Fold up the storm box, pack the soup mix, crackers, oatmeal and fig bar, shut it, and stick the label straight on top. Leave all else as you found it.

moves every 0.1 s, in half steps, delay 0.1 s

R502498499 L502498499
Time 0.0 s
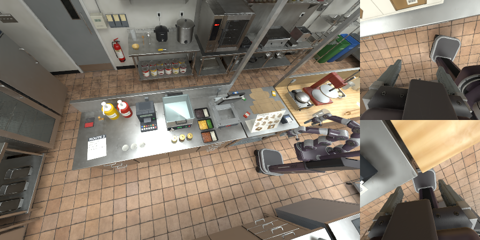C563 R977861422501600499599499485094e998770366 L861852372501600499599499485094e913758345

R501496497 L502496499
R501490497e500490500 L501490497e500490500
R501480497e500480500 L501480497e500480500
R504472499e500472500 L503470497e500470500
R504464499e500464500 L504462499e500464500
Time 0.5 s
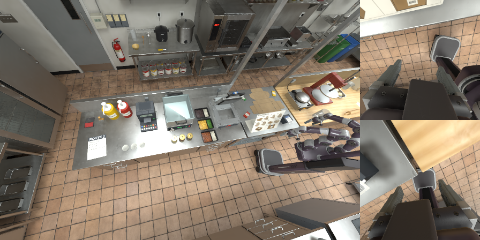C563 R977858422501600499599499485094e998768366 L861850372501600499599499485094e913756345

R502454499e500458500 L502454499e502458499
R501446497e501454497 L502446499e504456499
R501446497e501454496 L501446497e506456498
R502452499e501456497 L501452497e502458499
R502458499e500458500 L501456497e500458500
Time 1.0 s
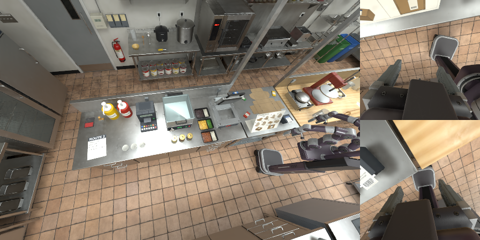C563 R977846422501600499599499485094e998757365 L861837372501600499599499485094e913745345

R502458499e500458500 L502456499e500458500
R502456499e500456500 L502456499e500458500
R501458497e500458500 L502458499e500458500
R501460497e500460500 L501458497e500458500
R502456499e500458500 L503456497e500458500
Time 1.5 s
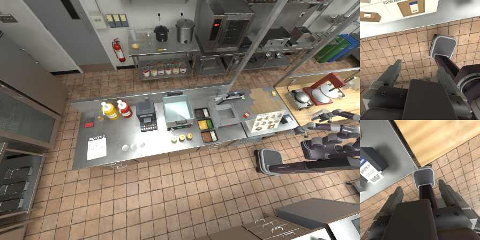C563 R977835422501600499599499485094e998746365 L861826372501600499599499485094e913734345

R504456499e500458500 L503456497e500456500
R503454497e500456500 L502454499e500456500
R501456497e500458500 L502456499e500458500
R501458497e500460500 L502458499e500458500
R502456499e500458500 L501456497e500458500
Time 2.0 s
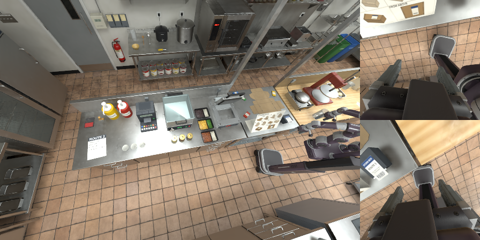C563 R977825422501600499599499485094e998735365 L861816372501600499599499485094e913723345

R504458499e500458500 L501456497e500458500
R504458499e500458500 L503456497e502458499
R501458497e500460500 L504458499e500458500
R501458497e500460500 L502458499e500458500
R501458497e500460500 L501458497e498458501
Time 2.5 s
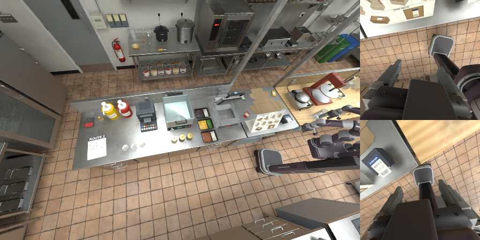C563 R977813422501600499599499485094e998724365 L861804372501600499599499485094e914712345

R502456499e500458500 L501456497e500458500
R502456499e500456500 L503456497e502458499
R504458499e500458500 L504456499e500458500
R503458497e500460500 L504458499e498458501
R503456497e500458500 L502456499e498458501
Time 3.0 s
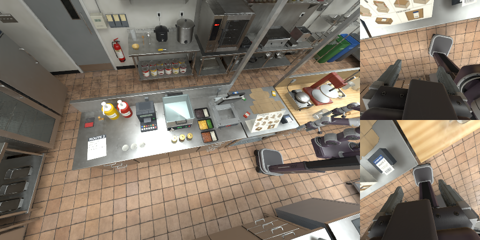C563 R977802423501600499599499485094e998713365 L861793372501600499599499485094e914701345

R501460497e500460500 L501460497e498458501
R502468499e499462504 L501466497e494458502
R502478499e499470504 L503476497e494468502
R503486497e501482502 L504486499e498482501
hold
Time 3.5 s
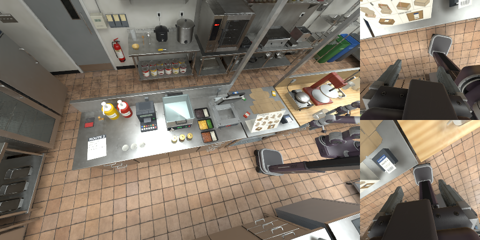C563 R977794422501600499599499485094e998703366 L861786372501600499599499485094e912691345

hold
R502498499
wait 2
R535504490512500498500 L541508526504500507500
R571512484525500498500 L583518556511498513500
R605516474530500496500 L620522577514498516500
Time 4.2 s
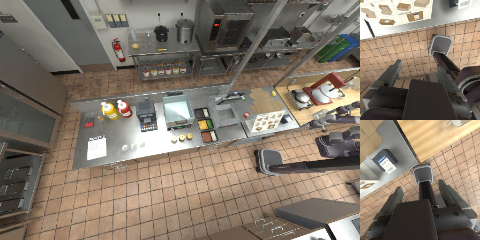C563 R979795422501600502599499485094e999702364 L863786374499600500599501485094e914690345

R626518467530500496500 L636524587515498514500
R632520465530500496500 L637526590520500508500
R626522467528502495500 L630526589525502500500
R609518473527502493500 L623526587528502495500
R584512480527502493500 L623526587527502493500
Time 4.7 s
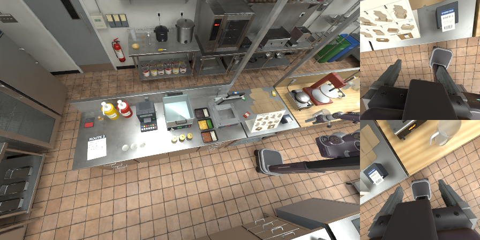C563 R999800415503596528599501485094e999696349 L895793396487598514598515487094e920690339

R549506488517500494500 L635528591525504485500
R521500495508500497500 L647530595524506477500
L638528588524508473500
L616522572523508473500
L573512540515506482500
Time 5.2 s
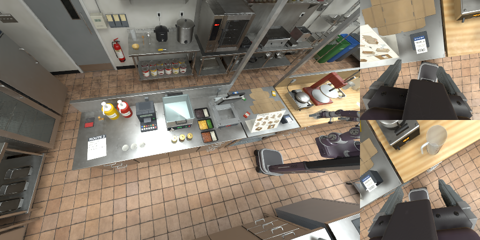C563 R999802412506591541599501485094e999695345 L927800419498594534599507487094e921692356

L531504510
hold
L502500495
L501500497501500497500
hold
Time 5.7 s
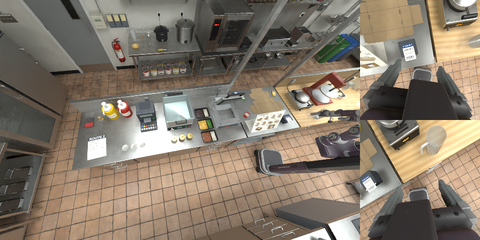C563 R999802412506591541599500485094e999695345 L936802425505592540599501485094e923694361

hold
hold
B500502505
B500506514
B499510525
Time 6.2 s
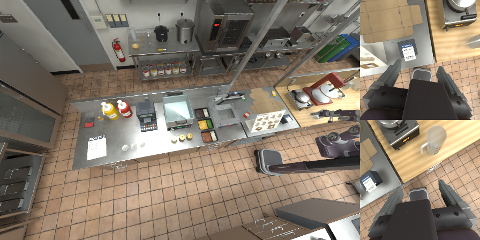C563 R999802413506591540599500485094e999695345 L936802425506591540599500485094e923694360

L494500500 B498515536
B498519546
B498522554
B497525562
B496528569
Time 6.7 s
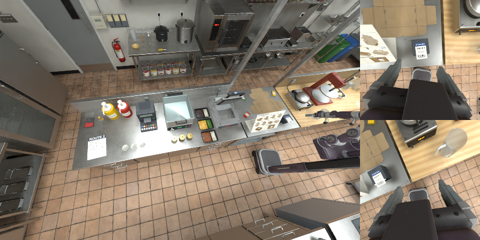C563 R999802420500591541600500499094e999695352 L914802420500591540600500499094e910694355

B496531575
B496532579
B495533582
B495534584
B495534583
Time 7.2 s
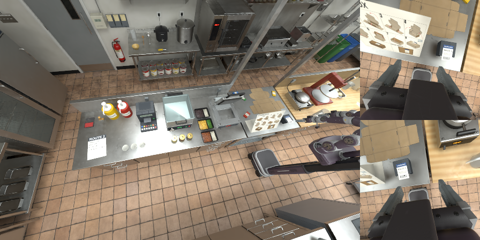C563 R955802425489591539597500526094e975695360 L873802403490591539597500526094e886694338

B495534583
B496532579
B496531576
B496529571
B497526564
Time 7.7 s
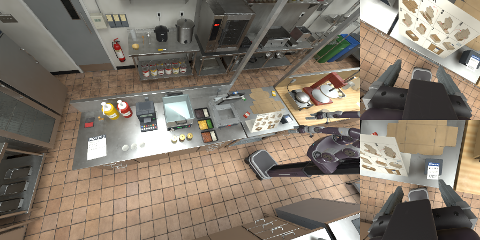C563 R907802417478591535585500553094e946695361 L835802371479591535585500553094e867694314

B498522556
B498519548
B498515538
B499511527
B499507517
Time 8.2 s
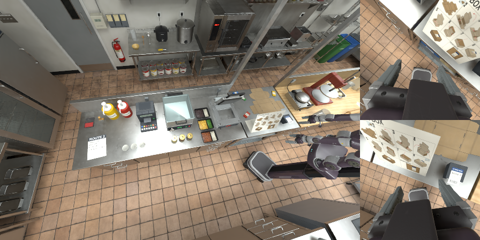C563 R878802404472591530573500568094e927695357 L816802346473591530573500568094e859694296

B500504508
B503503505
B509506508
B515510515
B521515522
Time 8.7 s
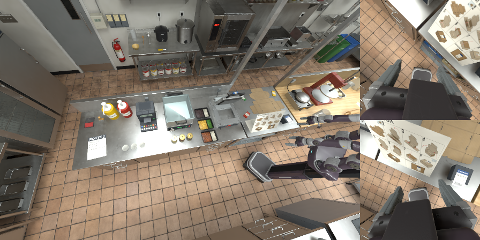C563 R872802401470591528570501571094e922695356 L813802340471591529570500571094e856694292

B526520529
B532524535
B537528541
B541531546
B544535550
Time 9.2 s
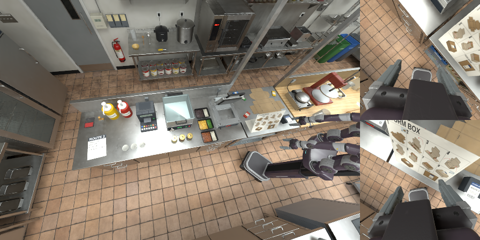C563 R843802398467591525562500579094e898695359 L791802331468591525562500579094e839694288

B548538555
B551541558
B554543561
B557545564
B557546565
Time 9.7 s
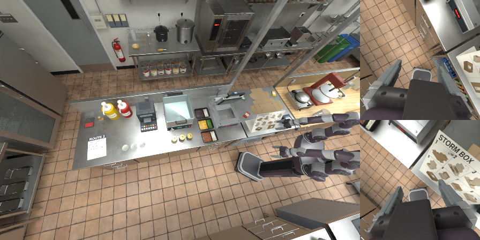C563 R793802384463591518545501589094e854695356 L755802308464591518545500589094e811694276

B558548567
B559548567
B559547567
B558546566
B557546565
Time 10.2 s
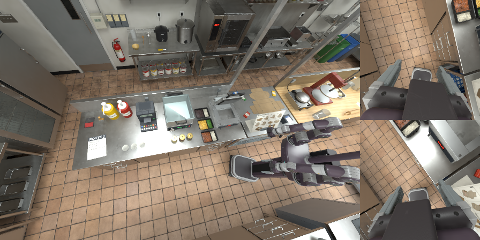C563 R737802355460591509522500598094e804695343 L718802272461591509522500598094e781694254

B555544562
B551541558
B549539556
B545536551
B542533548
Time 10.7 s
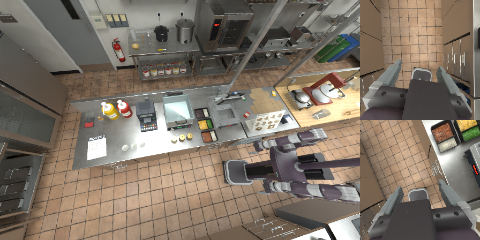C563 R694802316459591500500500600094e762695320 L693802231460592500500500600094e760694228

B537529542
B533525537
B528520530
B522516524
B516512518
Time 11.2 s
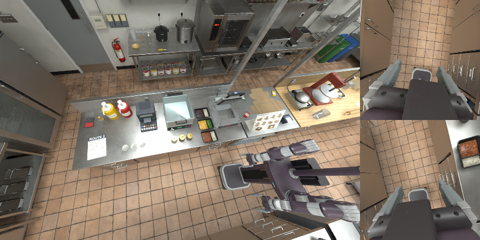C563 R670802286460591494486500599094e737695299 L682802202460591495486500599094e748694208

B510508511
B505503505
B504501501
B508500500
B514500499
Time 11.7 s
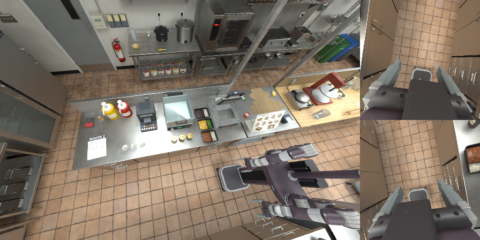C563 R665802278460591492482500598094e731695294 L681802194460591493482500598094e745694203

B520500500
B526501500
B533501500
B538501500
B543501500
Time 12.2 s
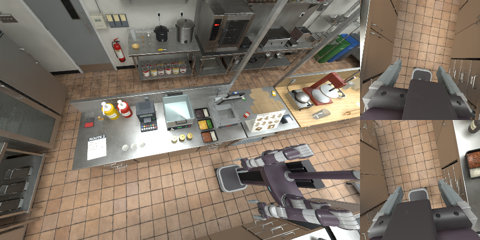C563 R654802276460591492482500598094e720695291 L670802192460591493482500598094e734694201

B548501500
B552502500
B556502500
L497500499 B560502500
B564501500
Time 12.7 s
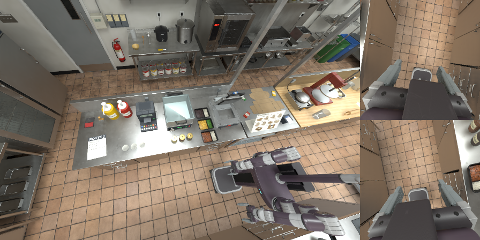C563 R629802271460591492482500598094e695695286 L645802187460591493482500598094e709694195

B567502500
B569502500
B569502500
B572502500
B573502500
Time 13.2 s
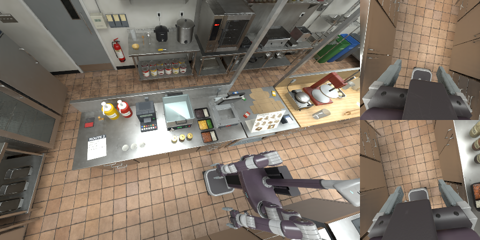C563 R598802264460591492482500598094e661695279 L614802181460591493482500598094e675694188

B573502500
B572502500
B571502500
B570502500
B568502500
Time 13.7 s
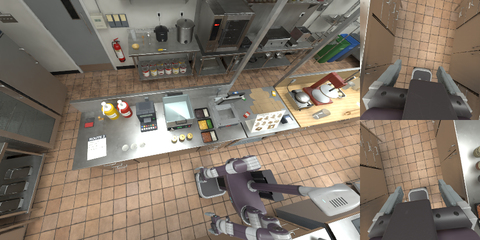C563 R558802256460591492482500598094e624695271 L573802172460591493482500598094e638694180

B565502500
B563502500
B558502500
B554502500
B551501500
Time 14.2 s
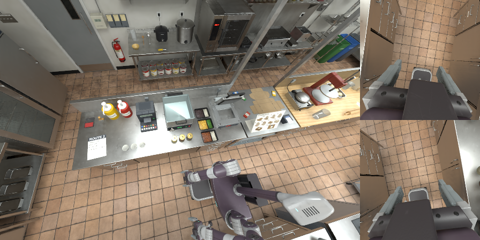C563 R525802248460591492482500598094e591695264 L540802165460592493482500598094e606694173

B547501500
B542501500
B536501500
B529501500
B524501500
